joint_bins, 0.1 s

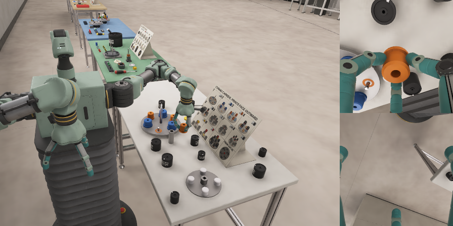R joints 109 15 -75 105 -113 130 139, 384 -10 321, 0 0 -100, 0 100 0, 142, tips 0 -82 147, 71 41 147, -71 41 147. L joints 90 139 -88 134 -125 112 -38, 64 534 127, 0 0 -100, 100 6 0, 33, tips 0 24 147, 22 -13 146, -21 -12 146. Torso joints 382. Base. Camera 1035 28 866, -79 34 -52, 37 93 5

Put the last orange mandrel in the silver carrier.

128 128 128 127 128 128 128 255 128 128 128 128 128 128 128 128 128 128 127 128 127 128 128 128 31 128 128 128 128 128 128 128 128 128 128 108 117 128
